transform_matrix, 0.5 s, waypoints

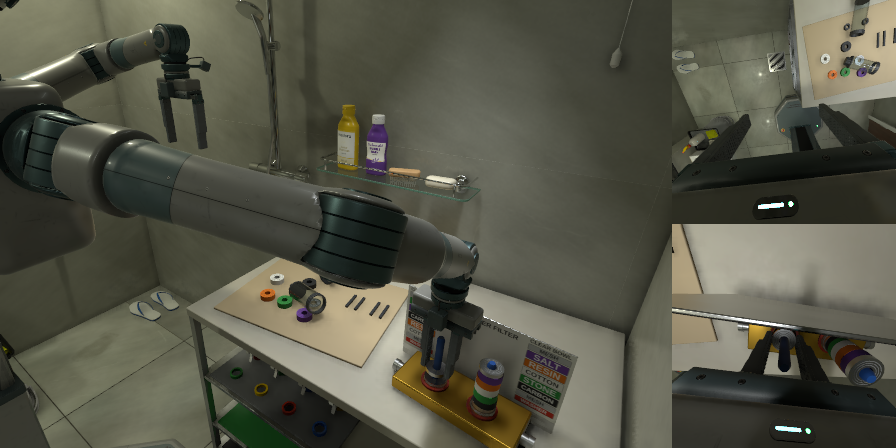R 472 -687 76, -1 0 -100, -12 -99 0, 43. L 490 102 445, 0 0 -100, 0 -100 0, 128. Base. Camera -158 -860 678, 75 52 -41, 57 -82 1
right matrix: 0.993 -0.117 -0.006 0.472 -0.117 -0.993 0.004 -0.687 -0.006 -0.003 -1.000 0.076; gripper: 0.043
left matrix: 1.000 0.001 -0.001 0.490 0.001 -1.000 0.002 0.102 -0.001 -0.002 -1.000 0.445; gripper: 0.128
base: 0.000 0.000 0.000

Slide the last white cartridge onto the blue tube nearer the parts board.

right matrix: 0.993 -0.118 -0.001 0.471 -0.118 -0.993 -0.002 -0.687 -0.001 0.002 -1.000 0.059; gripper: 0.055
left matrix: 1.000 0.001 -0.002 0.490 0.001 -1.000 0.001 0.103 -0.002 -0.001 -1.000 0.445
